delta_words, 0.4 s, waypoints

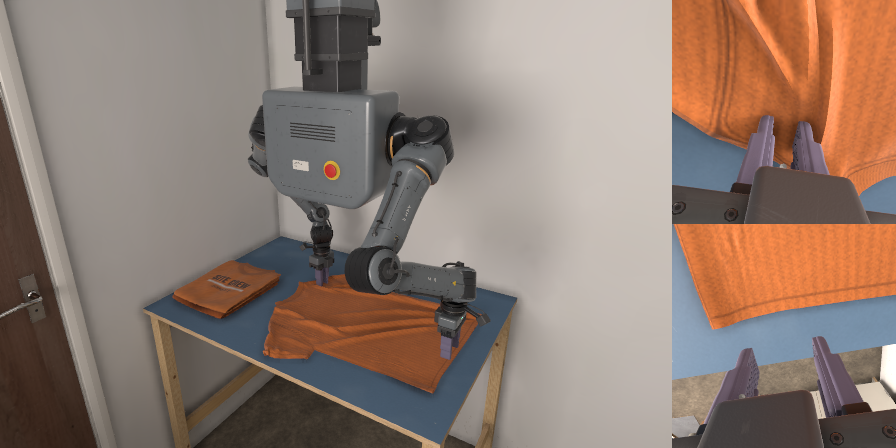R 308 790 1047, 0 100 0, 54 0 84, 51. L -67 878 1604, 0 100 0, -68 0 -73, 20. Base. Camera 892, 0 37 93, 100 1 0

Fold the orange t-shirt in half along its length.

R near 1 tipaway 0 L right 15 down 5 away 25 tipaway 0 open 1 B472500500
